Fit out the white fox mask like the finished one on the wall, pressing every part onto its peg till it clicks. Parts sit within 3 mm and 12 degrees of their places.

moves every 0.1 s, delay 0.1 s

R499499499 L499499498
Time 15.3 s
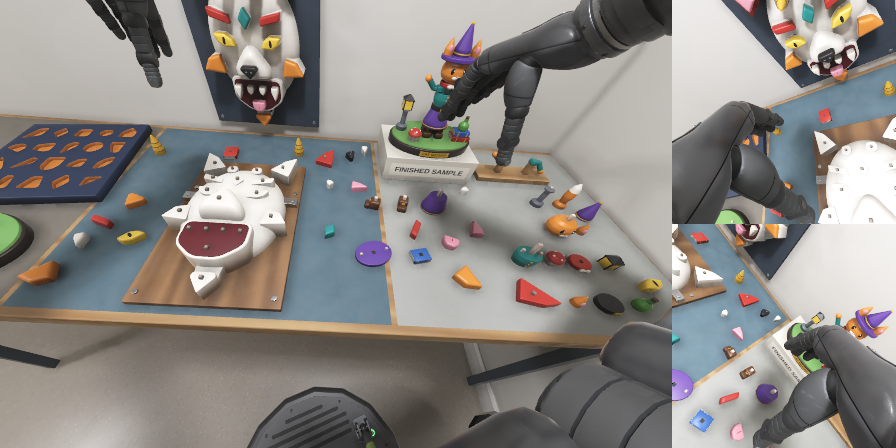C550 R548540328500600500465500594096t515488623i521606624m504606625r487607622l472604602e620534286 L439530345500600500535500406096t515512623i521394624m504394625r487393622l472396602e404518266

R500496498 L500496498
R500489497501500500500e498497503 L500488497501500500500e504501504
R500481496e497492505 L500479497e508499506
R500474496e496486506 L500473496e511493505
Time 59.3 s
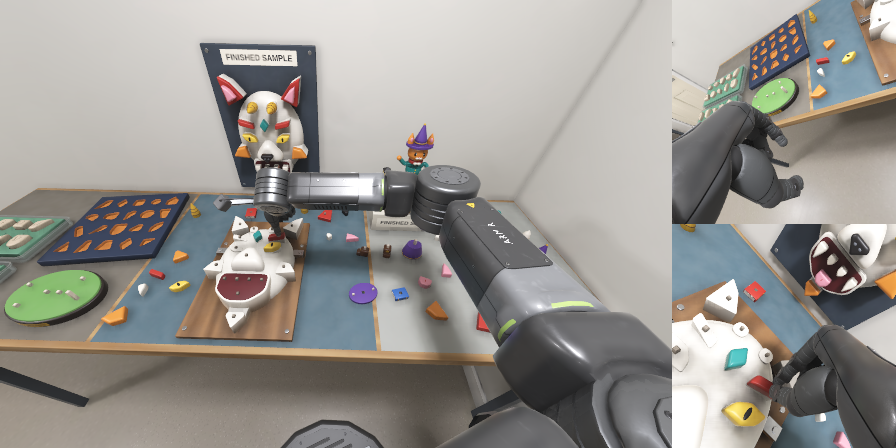C542 R461612369501600500476500597000t516537625i517551625m507543569r490541562l479540555e545560333 L377581254500600500535500406024t515480624i515426625m506456574r490460566l479461559e388547155

R541502536502490496500i499517499r500500502e529495500
R544503541502487495500r500500502l500500502e531497498
R546505543502486495500i500501499e530499497
R548506545503486495500r500500502
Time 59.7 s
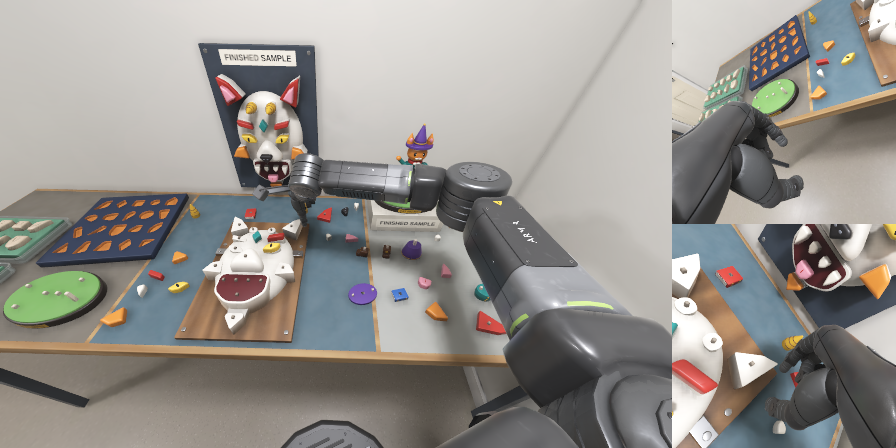C542 R477614384507600503462500593021t515522625i515571626m507544574r490540565l478539559e556558333 L377580254500600500535500406024t515480624i515426625m506456574r490460566l479461559e387547154

R548506545503486495500
R546505543503486495500
R544506541503487495500
R538507535503490496500
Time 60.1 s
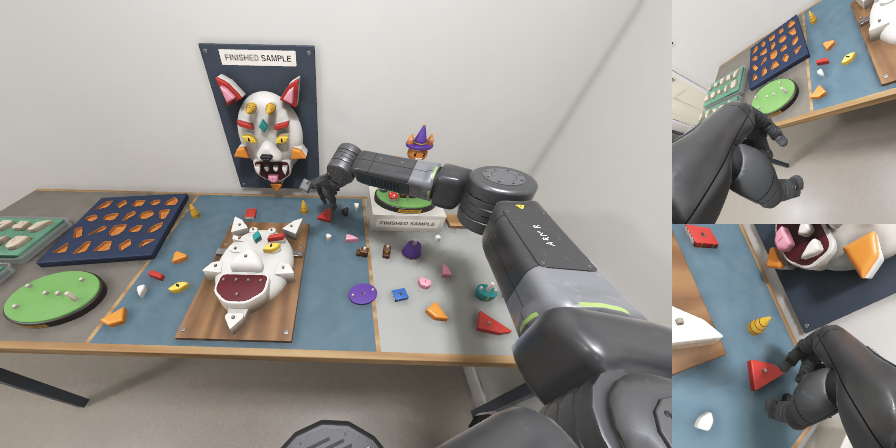C542 R495616401513599508445500584022t515521625i515572626m507544574r490540566l478539560e565559331 L377580254500600500535500406024t515480624i515426625m506456574r490460566l479461559e387547154

R530511528502493497500
R523514521502496499500
R513511511
Re500499501
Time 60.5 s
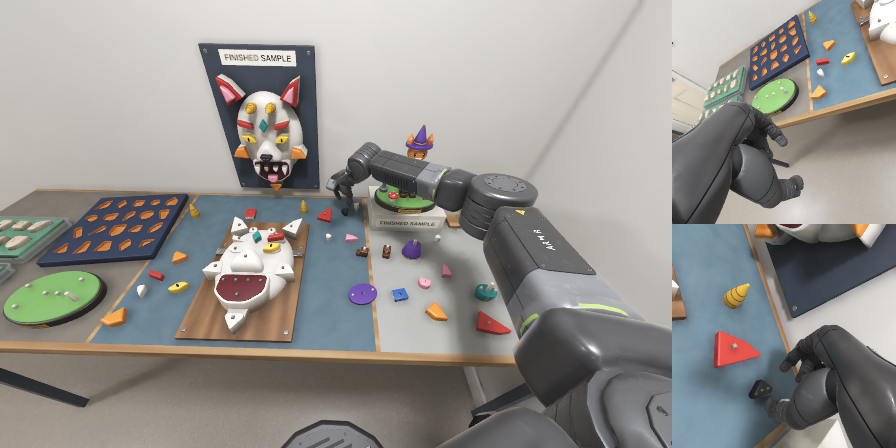C542 R506621412515598512438500579022t515521625i515572626m507544574r490540566l478539560e567562331 L377580254500600500535500406024t515480624i515426625m506456574r490460566l479461559e387547154

hold
R500498500
hold
hold
R500510500
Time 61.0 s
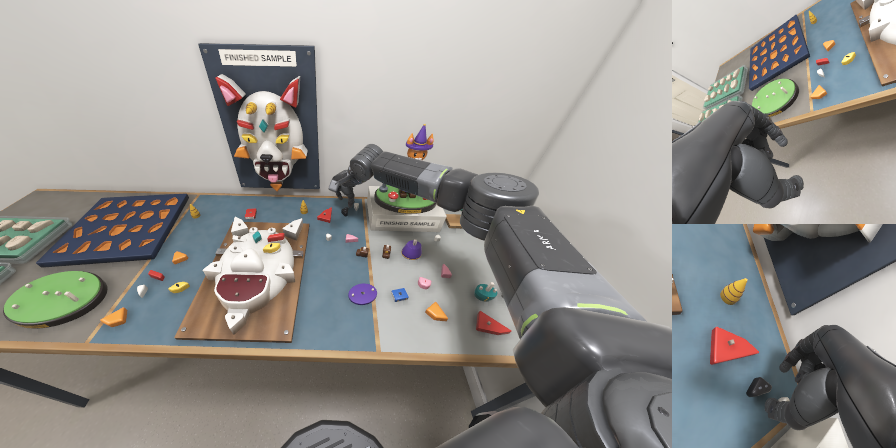C542 R507621412515598512438499579022t515521625i515572626m507544574r490540566l478539560e567562331 L377580254500600500535500406024t515480624i515426625m506456574r490460566l479461559e387547154

R500520501500501500500
R500525500
R500521501
R501517500
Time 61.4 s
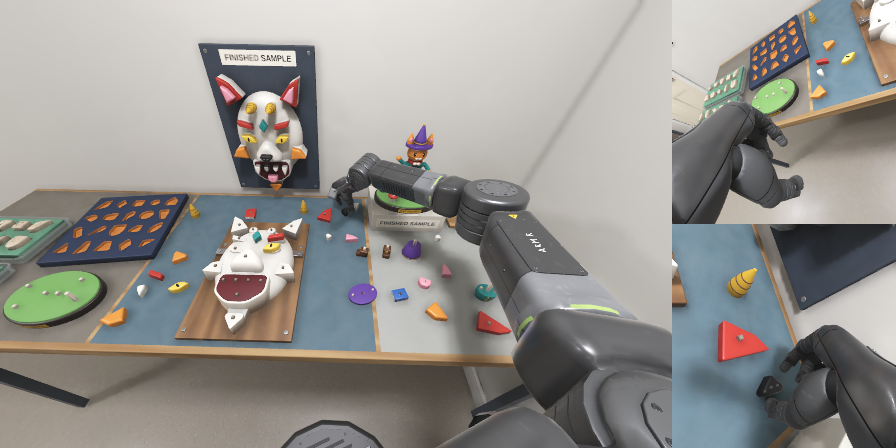C542 R507628412515598512439500579022t515521625i515572626m507544574r490540566l478539560e566565331 L377580254500600500535500406024t515480624i515426625m506456574r490460566l479461559e387547154

R501511500500500500500
R501506500
hold
hold
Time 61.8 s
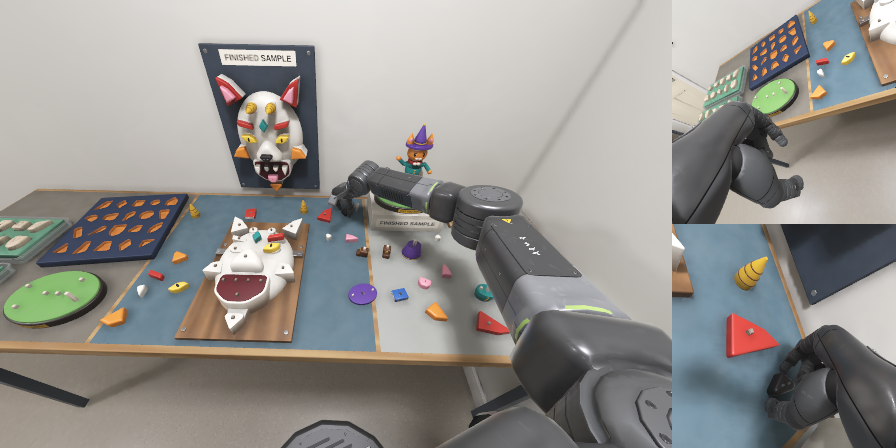C542 R507633413515598512439500579022t515521625i515572626m507544574r490540566l478539560e565568330 L377580254500600500535500406024t515480624i515426625m506456574r490460566l479461559e387547154

Rt500504500i500496500
Rt500506500i500494500
Rt500506500i500494500
Rt500505500i500494500
Rt500502499i500497499
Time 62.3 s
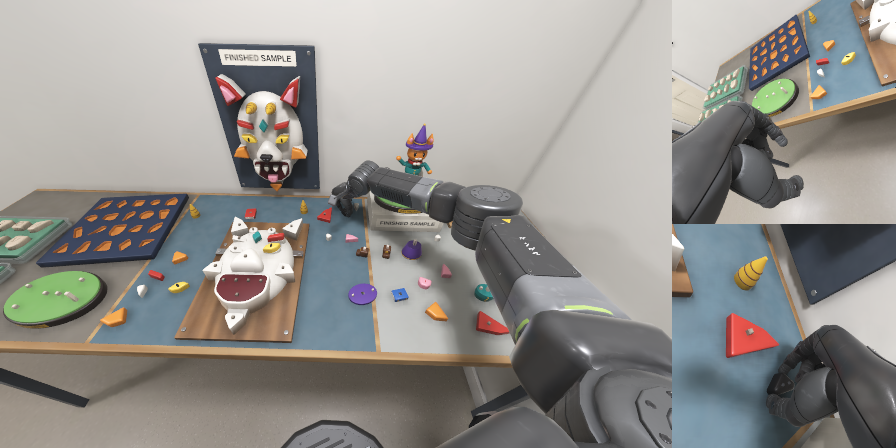C542 R507633413515598512439500579015t515526625i515567626m507544574r490540566l478539560e564568330 L377580254500600500535500406024t515480624i515426625m506456574r490460566l479461559e387547154

Rt500506498i501493498m500500499r500501499l501500499
Rt501510497i502489497m500500497r500500497l501500497
Rt501511497
Rm500500497r500500497
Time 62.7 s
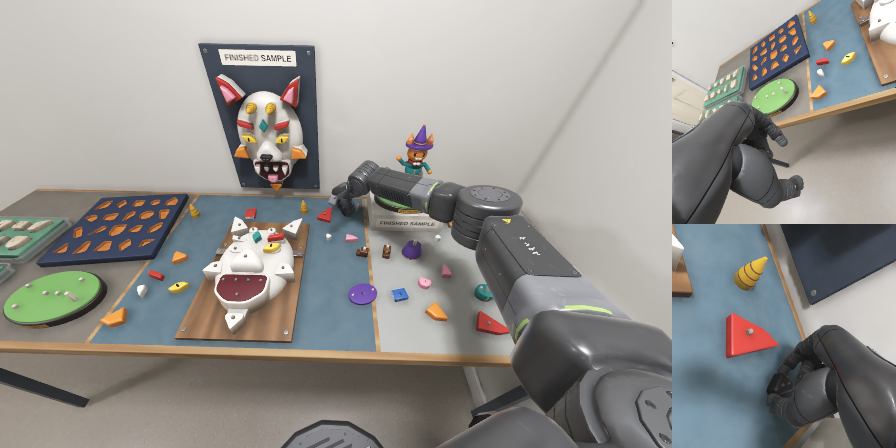C542 R507632413515598512439500579013t515527624i516565625m507544572r491540564l479539558e564568330 L377580254500600500535500406024t515480624i515426625m506456574r490460566l479461559e387547154

Rm500500497r500500497l501500497
Ri501490497m500500497
Rt500509498m500500497r500500497
Rm500500497r499500497l500500498
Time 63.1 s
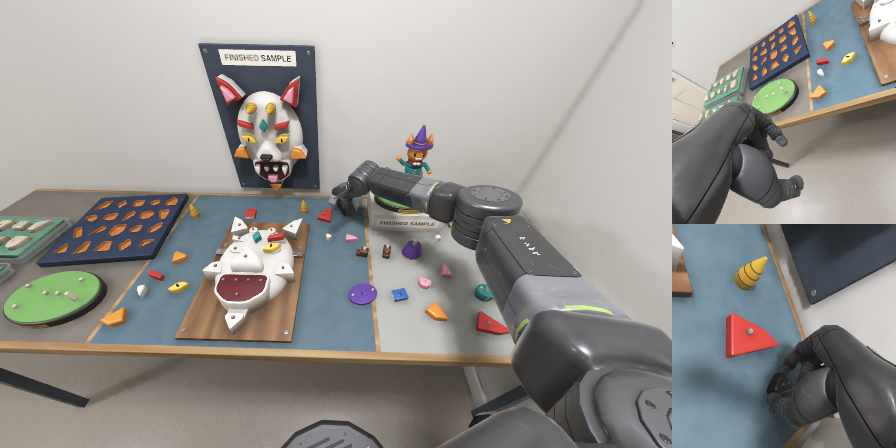C542 R507632413515598512439500579013t515527624i516565625m507544568r491540561l480539555e565568330 L377580254500600500535500406024t515480624i515426625m506456574r490460566l479461559e387547154

hold
R500493500m500500497r500501498l500500498
R500481500
R498468497500497500500
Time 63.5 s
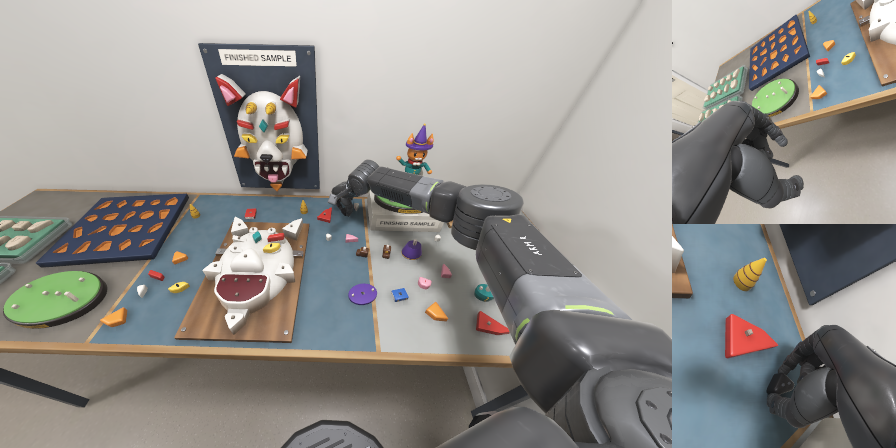C542 R507631413515598512439500579013t515527624i515565625m507544565r490540558l479539553e565568330 L377580254500600500535500406024t515480624i515426625m506456574r490460566l479461559e387547154

R495462492500491500500t501510498m500501498r499501499l500501499
R487464483500483500500
R477473472499475500500e510488499
R470481464499471500500r500501499l500501499
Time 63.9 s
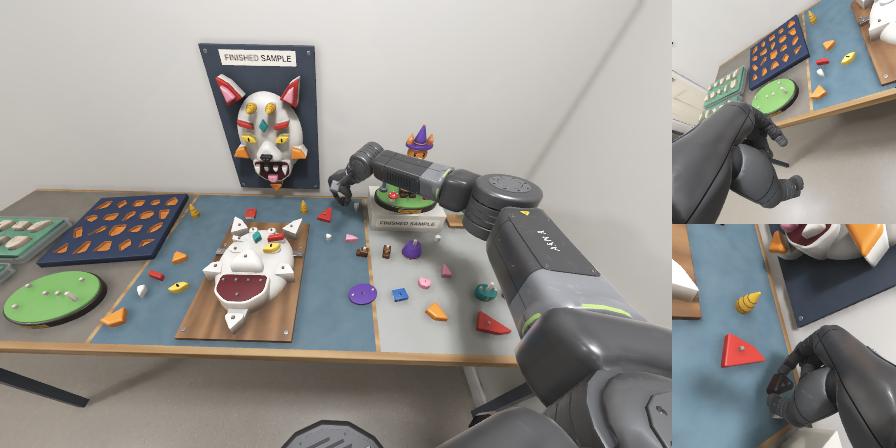C542 R503617408513598514427499569013t515527624i515565625m507545563r490541557l479540552e568562330 L377580254500600500535500406024t515480624i515426625m506456574r490460566l479461559e387547154

R467486460500470500500
R467488460500470500500
R467489461499470500500r500501499l500501500
R466488461499469500500
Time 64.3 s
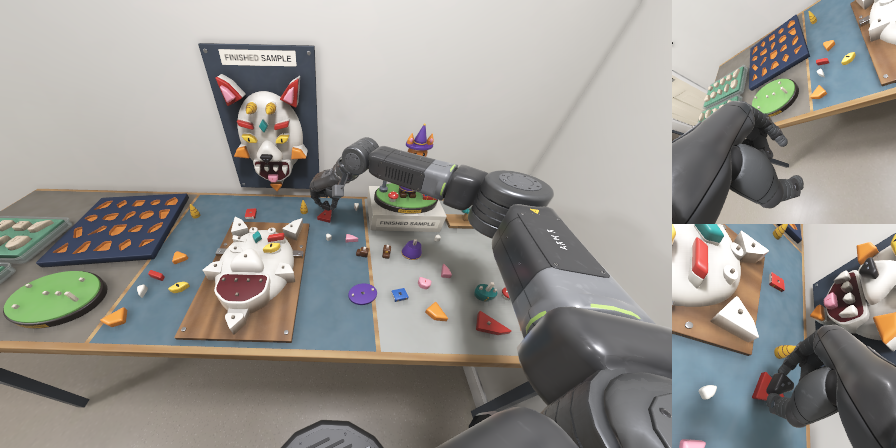C542 R490612393507598519406500534013t515527624i515565625m507545563r490542556l478541551e571561330 L377580254500600500535500406024t515480624i515426625m506456574r490460566l479461559e387547154

R467489461499470500500e488499503
R466489460500470500500
R467489461500470500500
R467488462499470501500
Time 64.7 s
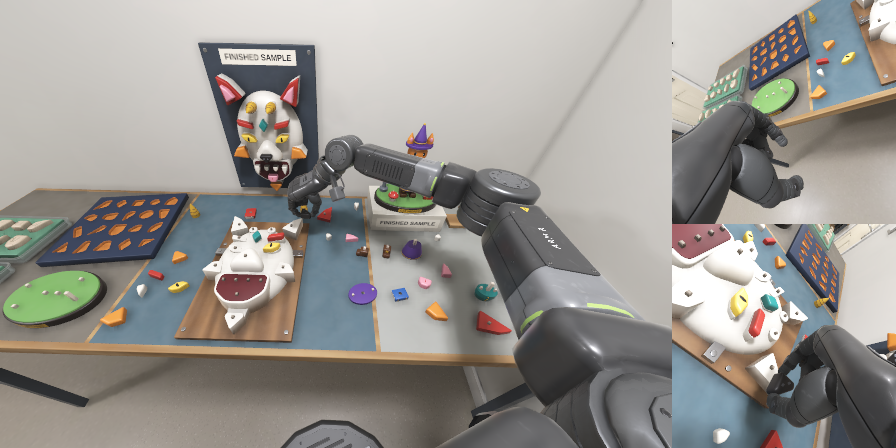C542 R476607377499598520400501493013t515527624i515565625m507545563r490543556l478542551e566560331 L377580254500600500535500406024t515480624i515426625m506456574r490460566l479461559e387547154

R467488462499470500500
R467488462499470500500
R466488461500470500500e466497502
R468489462500472500500e465495501
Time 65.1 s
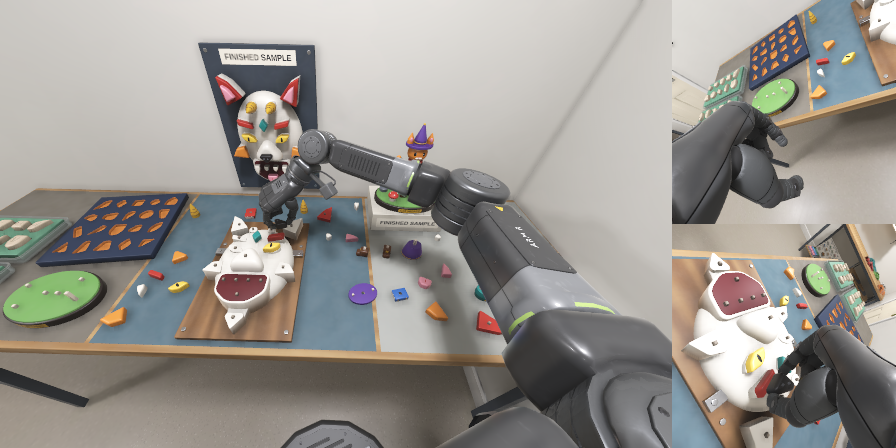C542 R462603361491598517412500453013t515527624i515565625m507545563r490543556l478542551e556561332 L377580254500600500535500406024t515480624i515426625m506456574r490460566l479461559e387547154

R469489463500474500500e463494500
R472490467499481500500
R475491471499488500500
R483493480500494500500
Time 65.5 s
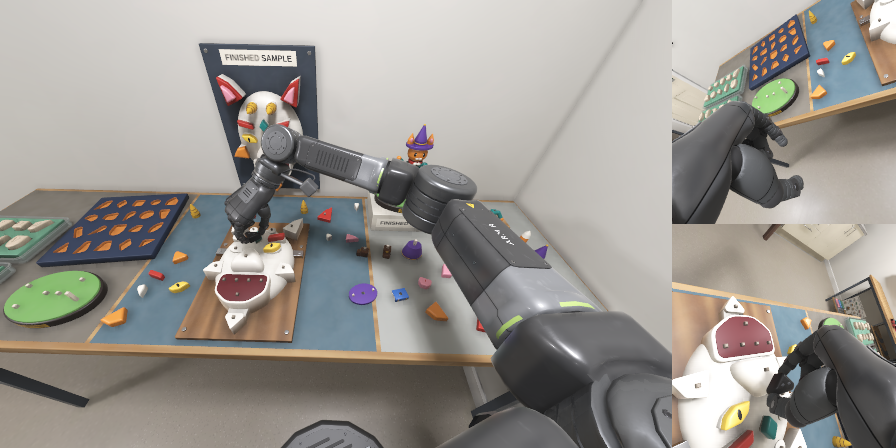C542 R450599347487598513431500428013t515527624i515565625m507545563r490543556l478542551e542560333 L377581254500600500535500406024t515480624i515426625m506456574r490460566l479461559e388547154

R492496490
hold
hold
hold
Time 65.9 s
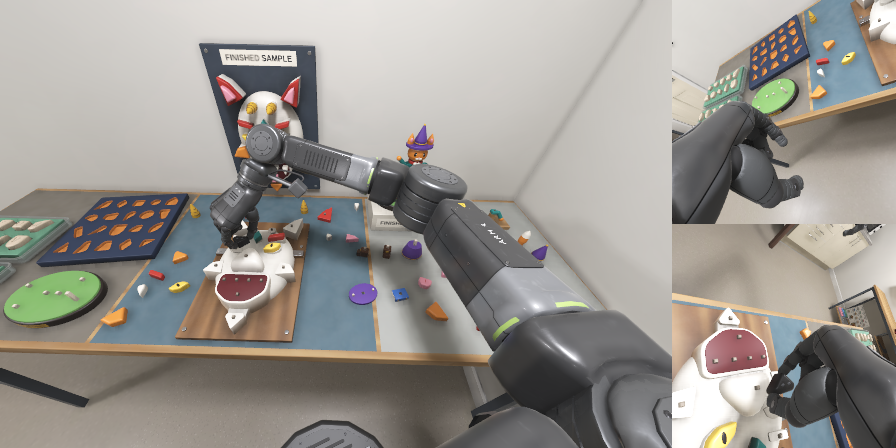C542 R446598343486598513434501425013t515527624i515565625m507545563r490543556l478542551e538559332 L377580254500600500535500406024t515480624i515426625m506456574r490460566l479461559e388547154

hold
R502510500500500501500
R502519501500499501500
R502522501
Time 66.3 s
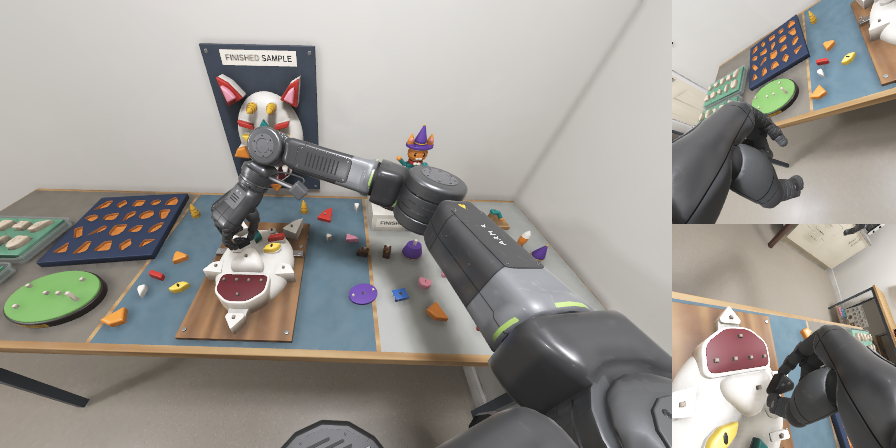C542 R446600343486598513434500425013t515527624i515565625m507545563r490543556l478542551e538560332 L377581254500600500535500406024t515480624i515426625m506456574r490460566l479461559e388547154

R501517501
R501512500
R501507500
R501504500
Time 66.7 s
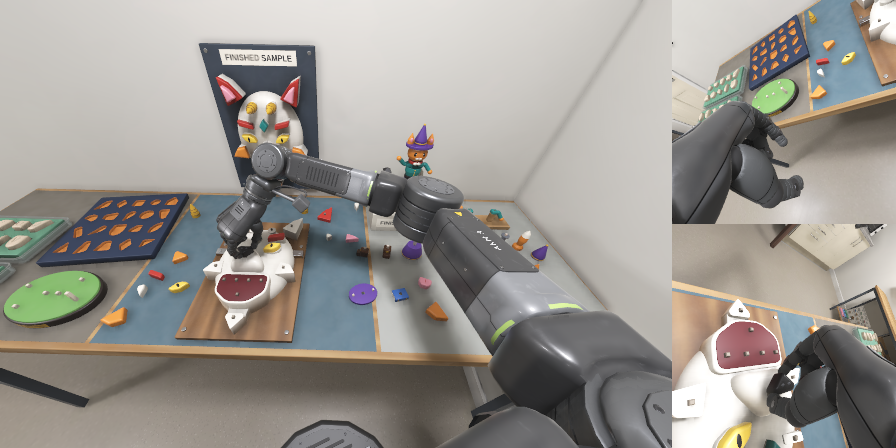C542 R446607343485598513434500425013t515527624i515565625m507545563r490543556l478542551e539564332 L377581254500600500535500406024t515480624i515426625m506456574r490460566l479461559e388547154

R501504500
R501505500
R501505500
Re500498500
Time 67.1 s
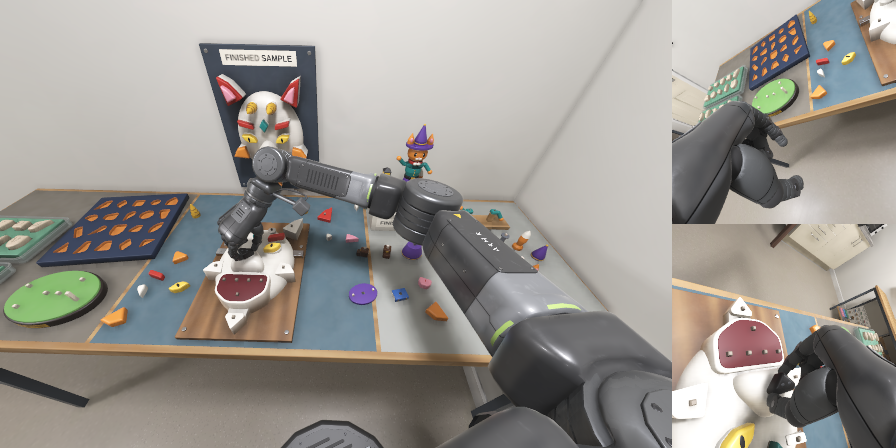C542 R446609343485598513434500425013t515527624i515565625m507545563r490543556l478542551e539566332 L377581254500600500535500406024t515480624i515426625m506456574r490460566l479461559e388547154

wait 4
Rt501505499i501495499
R502499501t501500500i500499500
Rt500499500i500501500
R501499500t500498500i500501500
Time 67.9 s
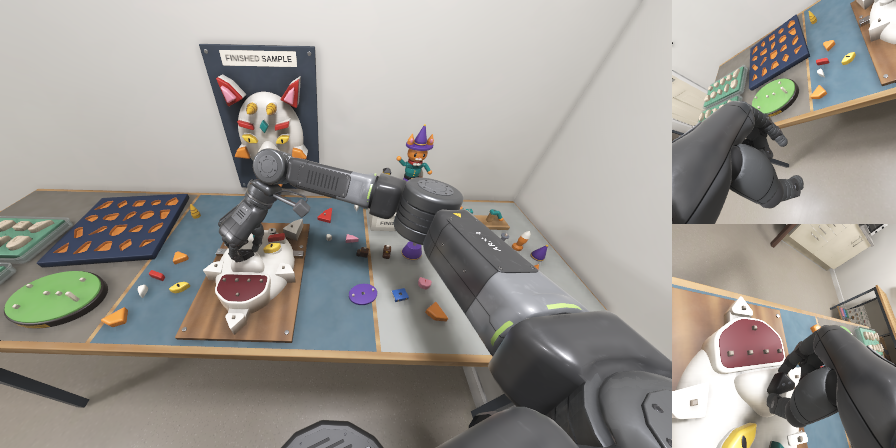C542 R446609344485598513434500425015t515527624i515567626m507545563r490543556l478542551e539565332 L377581254500600500535500406024t515480624i515426625m506456574r490460566l479461559e388547154

R501499500t500497500i500501500
Rt500497500i500502500
Rt500496500i500505500m500499504r500500503l501498502
Rm500499506r500499504l500499503
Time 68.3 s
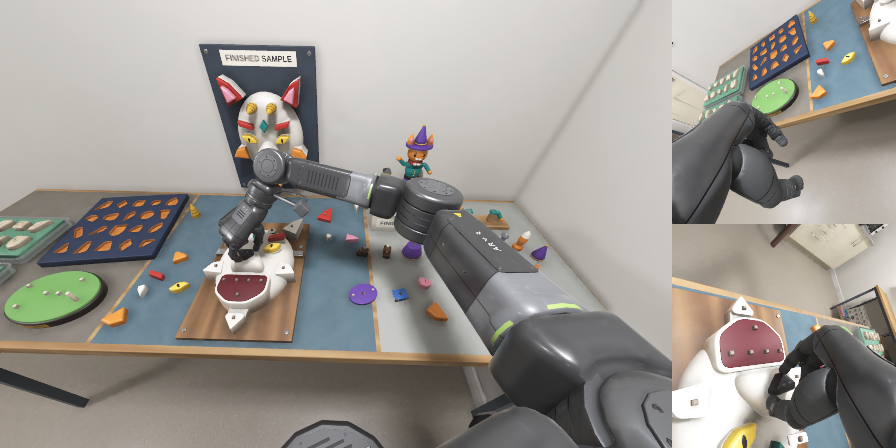C542 R447609343485598513434500425019t515524624i515569626m507545563r490543556l478542551e539565332 L377581254500600500535500406024t515480624i515426625m506456574r490460566l479461559e388547154

Rr500498507l501498506
Rm499500506l500500504
Rm499500506r500500504l500500502
R501498500r500500502l500500502
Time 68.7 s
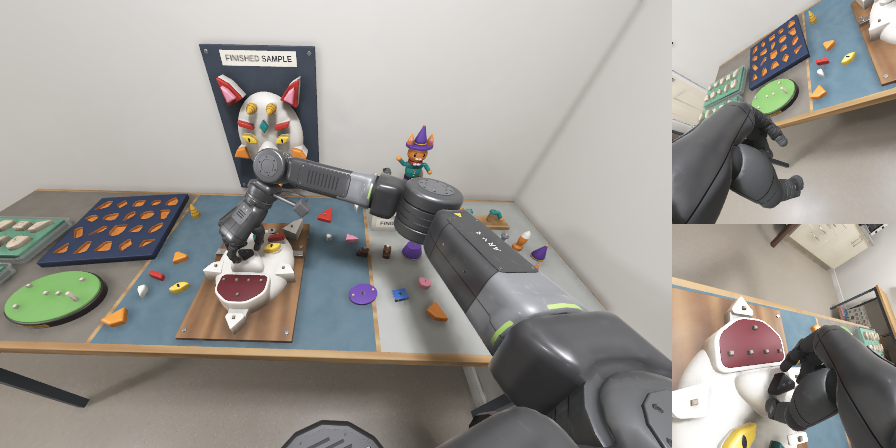C542 R447609343485598513434500425022t515521624i515573626m506544570r490541563l478540556e539565332 L377581254500600500535500406024t515480624i515426625m506456574r490460566l479461559e388547154

R501495500m500500502r500500502
R500490500t500503500i500497500m500500501r500499502l501499503
R498488501497500496500t500505500i500495500
R496488502493500492500i500495500
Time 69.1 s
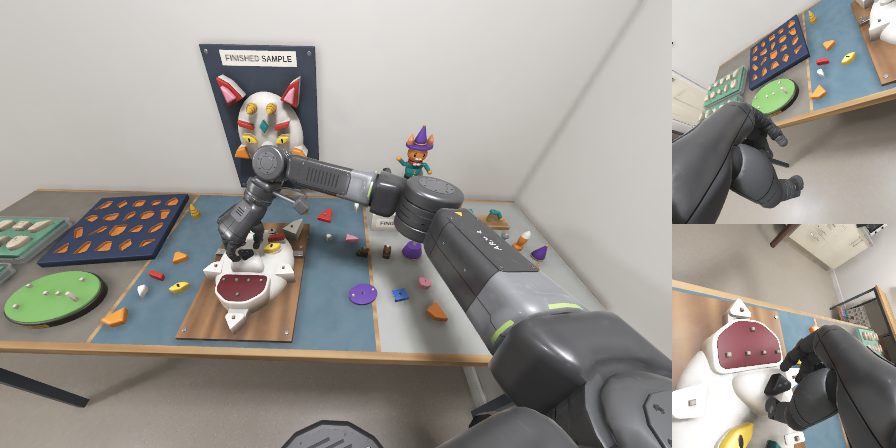C542 R446607343486598513434500425021t515522624i515572626m506543573r490540565l479539559e539564332 L377581254500600500535500406024t515480624i515426625m506456574r490460566l479461559e387547154

R494491503491500489500t500504500i500494500
R494496502491500490500t500503500i500494500
R497498501494500493500t500503500i500494500
Rt500504500i500494500
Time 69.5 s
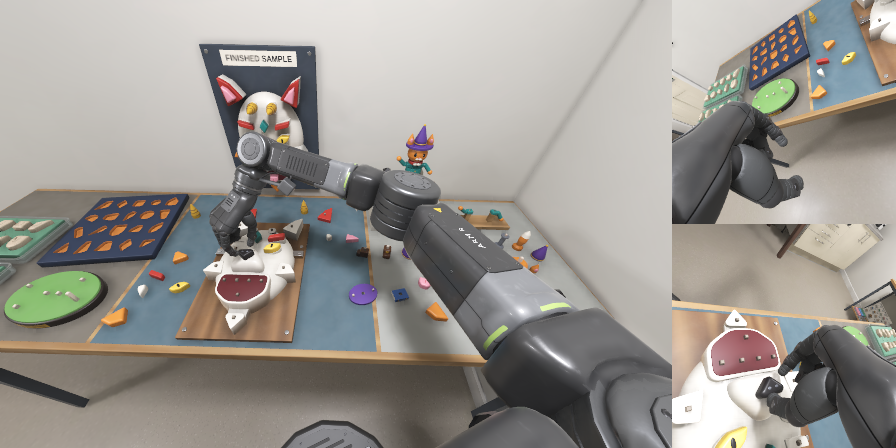C542 R444604344499600501434500425012t515527624i515565626m506543574r490540566l479539560e528561330 L377581254500600500535500406024t515480624i515426625m506456574r490460566l479461559e388547154

R502499501t500504500i500494500
R502501501t500504500i501494500
R501502500t500504500i501494500
Rt500504500i501494500
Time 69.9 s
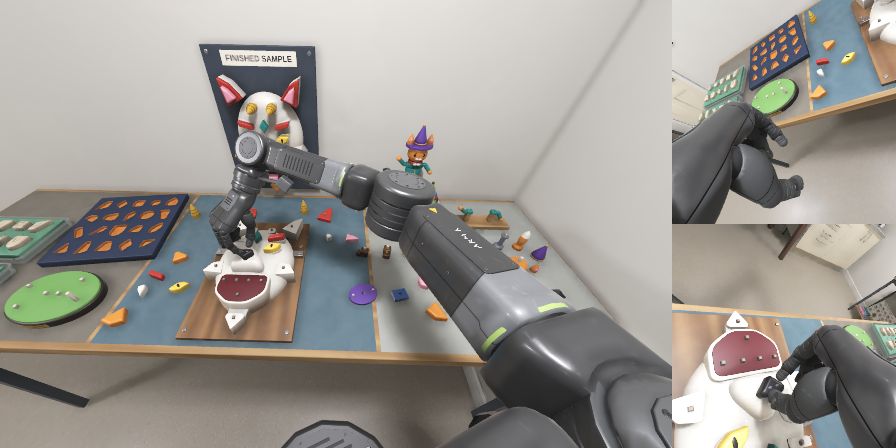C542 R445604344500600500434500425004t515532624i516558626m506544574r490540566l479539560e525560329 L377581254500600500535500406024t515480624i515426625m506456574r490460566l479461559e387547154

R501502500t500504500i501494499
R501503500t499504500i500495499
R501505500t500504500
R501507500t500505500
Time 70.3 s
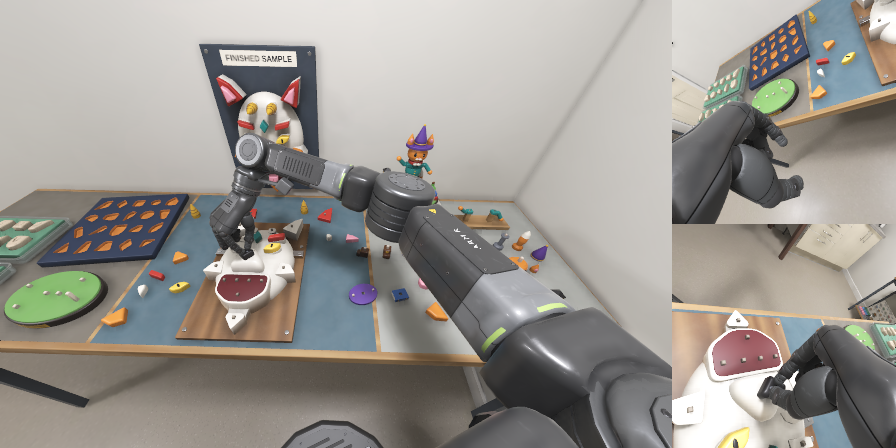C542 R444605344500600500434500425000t515536624i517552625m506544574r490540566l479539560e525561329 L377581254500600500535500406024t515480624i515426625m506456574r490460566l479461559e388547154

R501511501t500506500
R501513501t500507500
R501516501t500506498i500497499
R500519500t500509497i501492498m500500499r500501499l500500499
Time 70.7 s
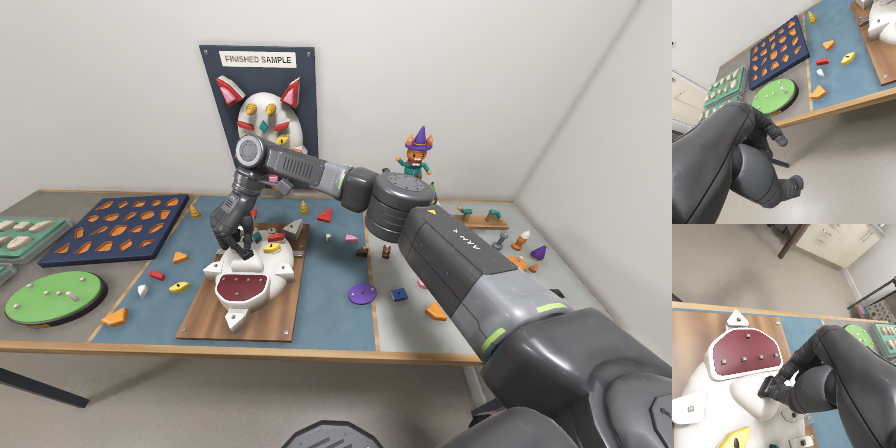C542 R444606345500600501434501425000t515538626i517552626m506544574r490540566l479539560e524561330 L377581254500600500535500406024t515480624i515426625m506456574r490460566l479461559e387547155

Rt501513495i502488496m500500497r500500497l500500497
R501519501l501500497
Rm500500497r500500497
Rt501513496i502492497m500500497r500500497l501501498
hold
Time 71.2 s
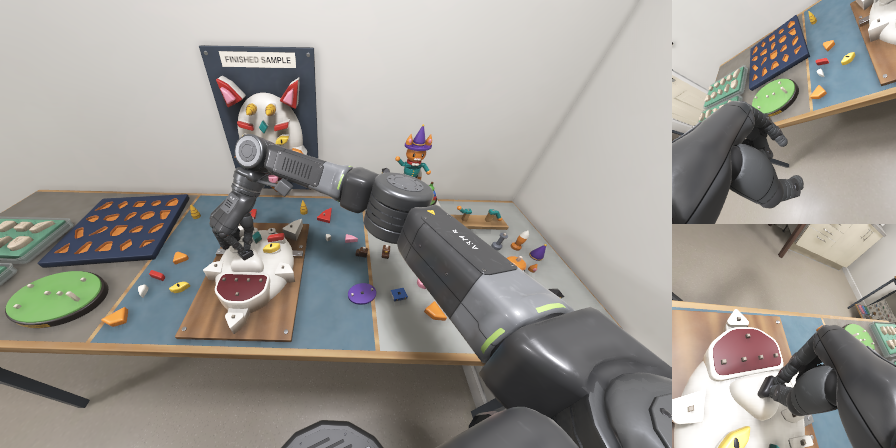C542 R444606345500600501434501425000t515537625i517550625m506544571r490540563l479539557e524561330 L377581254500600500535500406024t515480624i515426625m506456574r490460566l479461559e387547155

R501510502t500509497i500496498
R503494504499502500500t499498499i498508501m500500502r500500501l500499501
R504485511499509500500t499485500i498521501m500500505r500500502l500500503e510490504
R505484520500518501500t500479500i499525500m500500505e517489506
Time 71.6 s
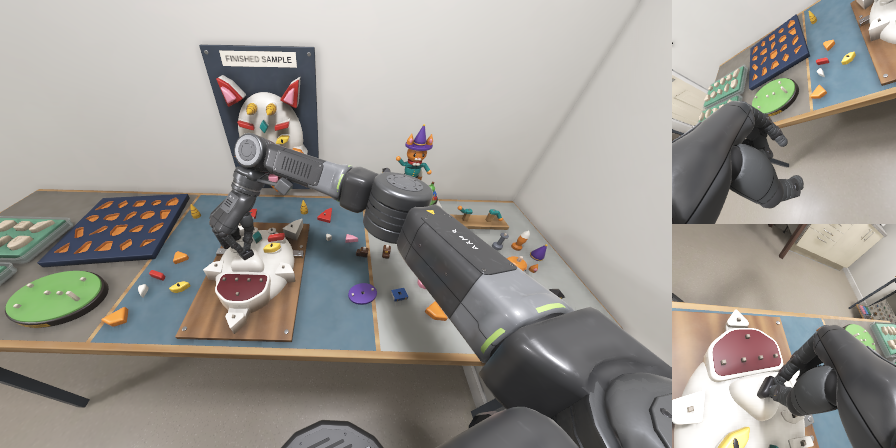C542 R444605345501600501434501425000t515539624i517551625m506544569r490540561l479540555e524561329 L377581254500600500535500406024t515480624i515426625m506456574r490460566l479461559e387547155

R507493524500524501500i499519500m500500502r500500502l500500503e520494506
R507500524500527501500m500500501r500500502
R506505523500523501500r500500502
R504513519500516500500r500500502
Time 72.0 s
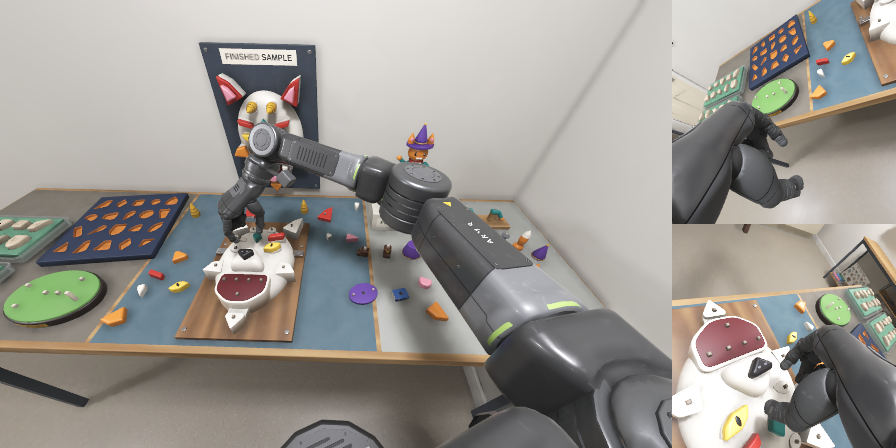C542 R446601353500600500414500448026t515519624i515575626m506544573r491540564l479539559e532558331 L377580254500600500535500406024t515480624i515426625m506456574r490460566l479461559e388547154

R503515513500509500500
R502509506
hold
hold
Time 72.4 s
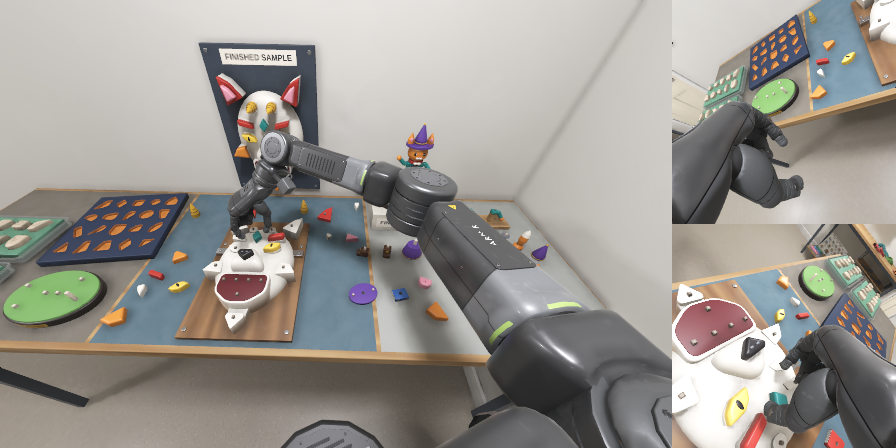C542 R447606358500600500407500462027t515518624i515576626m506544574r491540566l479539559e535560331 L377580254500600500535500406024t515480624i515426625m506456574r490460566l479461559e388547154

hold
hold
B501503502
B504512507
B509526514
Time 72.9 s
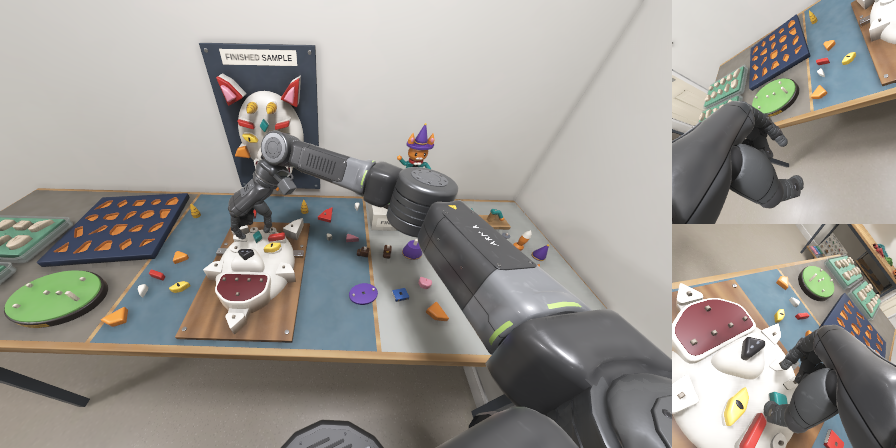C542 R447606358500600500407500462027t515518624i515576626m506544574r491540566l479539559e535560331 L377580254500600500535500406024t515480624i515426625m506456574r490460566l479461559e387547154

B513539520
B516549525
B517554528
B517554529
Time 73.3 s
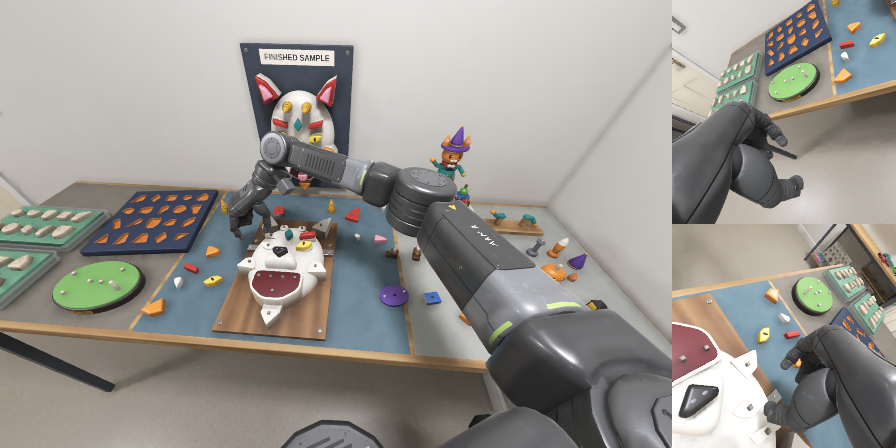C542 R447606358500600500408500462027t515518624i515576626m506544574r491540566l479539559e538560331 L377580253500600500535500406024t515480624i515426625m506456574r490460566l479461559e389547155

B516550527
R504499500 B513541523
B510531517
B506517509
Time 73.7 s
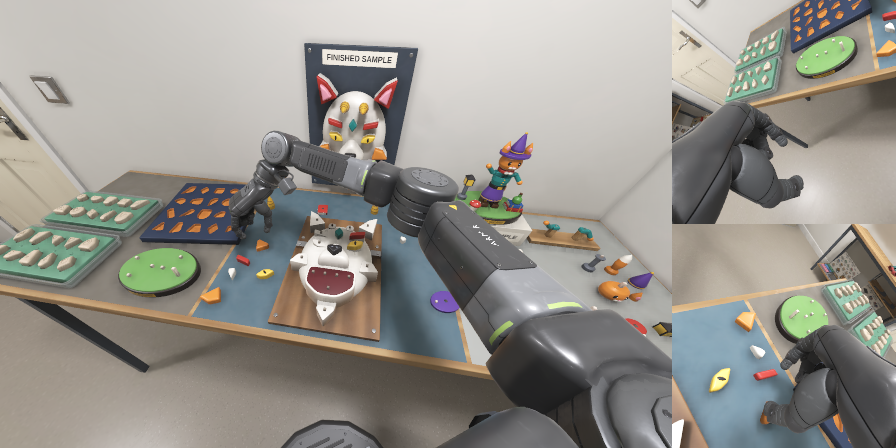C542 R448606358501600500408501462027t515518624i515576626m506544574r491540566l479539559e539560331 L378581254501600500535500406024t515480624i515426625m506456574r490460566l479461559e390547155

hold
hold
hold
hold
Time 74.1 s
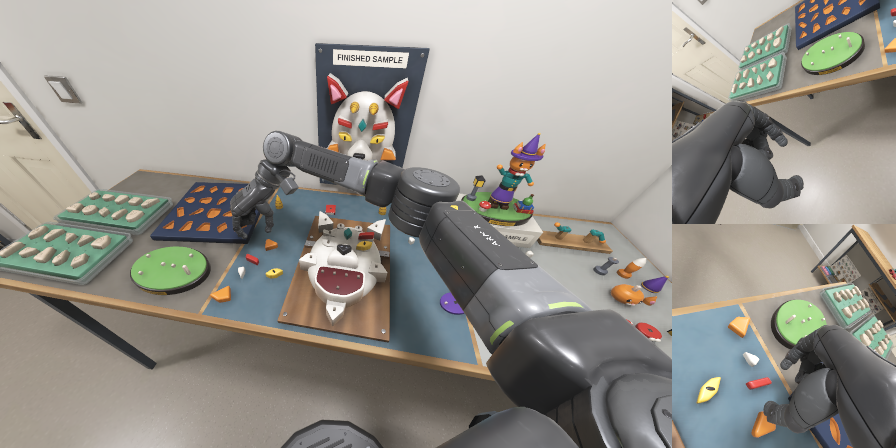C542 R448606358500600500407500462027t515518624i515576626m506544574r491540566l479539559e535560331 L378580254500600500535500406024t515480624i515426625m506456574r490460566l479461559e387547154

hold
hold
hold
hold
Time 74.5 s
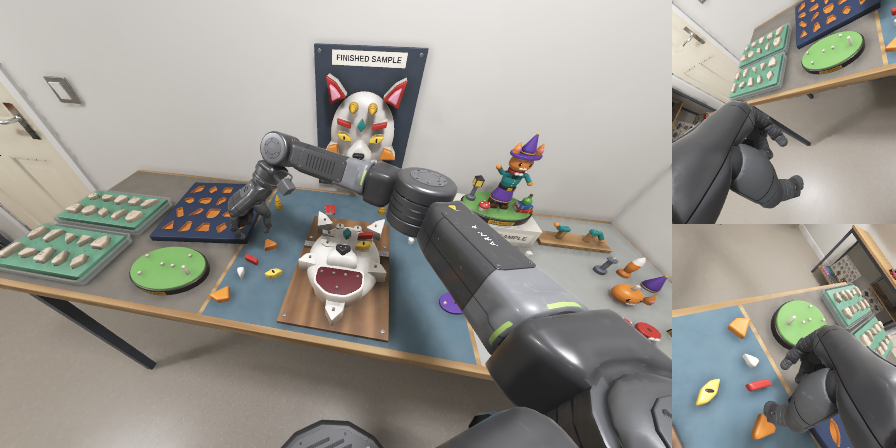C542 R447606358500600500408500462027t515518624i515576626m506544574r491540566l479539559e535560331 L377581254500600500535500406024t515480624i515426625m506456574r490460566l479461559e388547154

hold
hold
hold
R502507510500510500500
